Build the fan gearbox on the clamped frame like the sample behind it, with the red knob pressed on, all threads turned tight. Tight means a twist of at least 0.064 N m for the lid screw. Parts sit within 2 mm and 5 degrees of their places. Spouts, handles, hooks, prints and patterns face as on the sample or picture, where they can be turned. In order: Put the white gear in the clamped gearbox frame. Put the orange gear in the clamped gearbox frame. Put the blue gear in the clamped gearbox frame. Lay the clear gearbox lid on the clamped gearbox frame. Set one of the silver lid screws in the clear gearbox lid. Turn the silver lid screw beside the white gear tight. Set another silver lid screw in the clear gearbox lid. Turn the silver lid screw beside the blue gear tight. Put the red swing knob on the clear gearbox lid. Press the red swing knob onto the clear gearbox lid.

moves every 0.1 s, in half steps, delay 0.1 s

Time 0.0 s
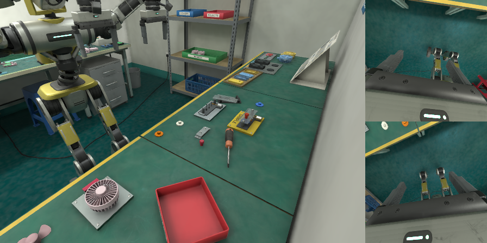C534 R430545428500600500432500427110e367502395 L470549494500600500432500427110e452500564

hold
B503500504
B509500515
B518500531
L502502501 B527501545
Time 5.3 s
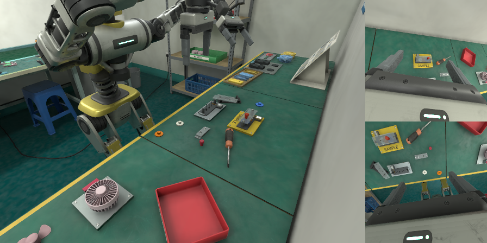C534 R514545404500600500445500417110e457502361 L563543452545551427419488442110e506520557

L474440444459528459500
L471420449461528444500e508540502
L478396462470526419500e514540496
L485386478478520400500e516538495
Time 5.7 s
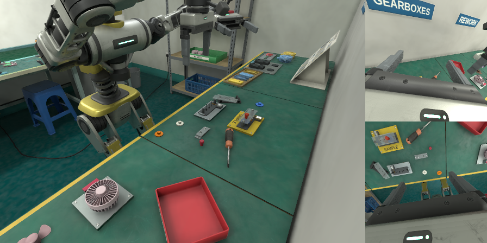C534 R514545404500600500444500417110e457502361 L558522441539503408410523463110e508529557

L484388491484512393500
L471394495486508389500
L454404497487506387500
L439416498488504386500
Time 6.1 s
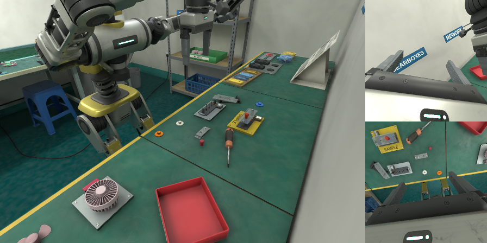C534 R514545404500600500445500417110e457502361 L549500439520468407454581463110e512535556

L427434496489504384500
L418454495489504384500e527522481
Re500496500 L414474493491504385500e523512479
L414494493491504385500e526510478
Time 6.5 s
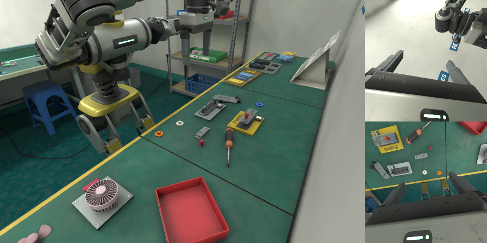C534 R514545404500600500444500417110e457501361 L534492438488460409522588458110e517539552

L418514491492504383500e527510476
L426532489491504385500e528504474
L436548487493506386500e526500473
L445560488494510384500e528494470
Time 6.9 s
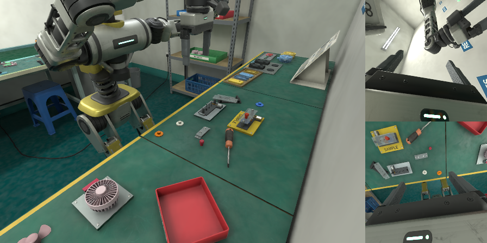C534 R514545404500600500444500417110e457502361 L517498436456481412580537452110e522540546

Re500500500 L458560486493514386500e527486467
L467558486492518395500e528480466
Re500496500 L477556487493520402500e525474468
L491558491495522406500e518468471
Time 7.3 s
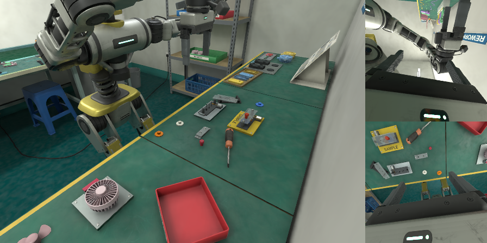C534 R514545404500600500445500417110e457501361 L509512433445523420570461440110e528536539

L502556492499522408500e517464470
L515550494502524410500e516460468
L523546499507524414500e511458472
L533540502509524418500e506456476
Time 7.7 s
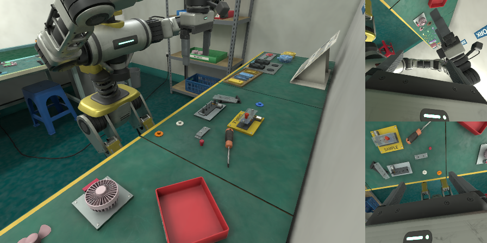C534 R514545404500600500444500417110e457501361 L512522432456555429526433431110e531528533

L542532507513524420500e503454479
L549524511517524425500e499452481
L551524515521522434500e495454484
L547534519527520451500e495460484
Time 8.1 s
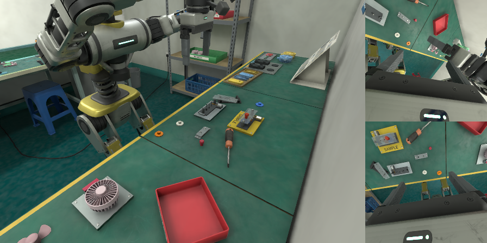C534 R514545404500600500445500417110e457501361 L524529435486583446471445422110e531518529

L537546521531518469500e497468485
L529550521531514481500e497474485
L525546525530512487500e496476486
L524540527529512489500e498480487
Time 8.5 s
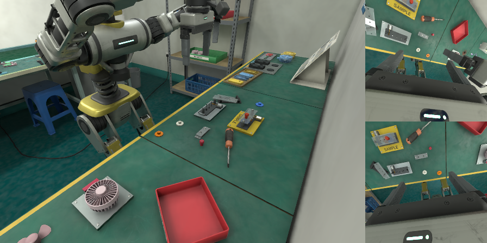C534 R514545404500600500444500417110e457502361 L530540440494595469456469416110e531512526

L524534527527510492500e498480487
L522530526524508493500e496482491
L519526527522508494500e495484493
L516522525519508495500e495486493
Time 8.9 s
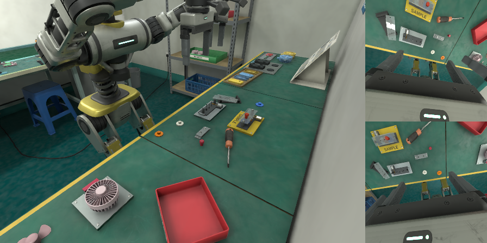C534 R514545404500600500444500417110e457501361 L534545445497599485450485415110e530508524

L515516522516506495500e497488494
L514512519516506495500e497488494
L511510518514504496500e498490495
L508508514510502499500e497492496
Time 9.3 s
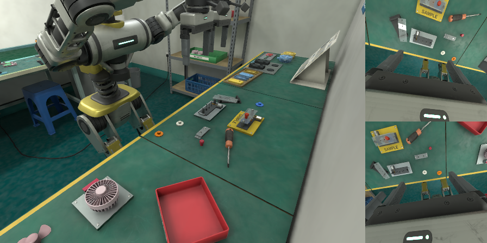C534 R514545404500600500445500417110e457501361 L537548450500600497446497416110e529505522

L506506510507502499500
L503502506
hold
L500500500
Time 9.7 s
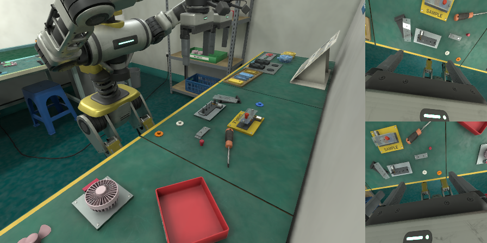C534 R514545404500600500445500417110e457501361 L538549451500600500445500416110e529505522

hold
hold
R495500488 L495508497500498500460
R489500475 L488518493501494498460
R477500451500502500500 L477532485501488498460
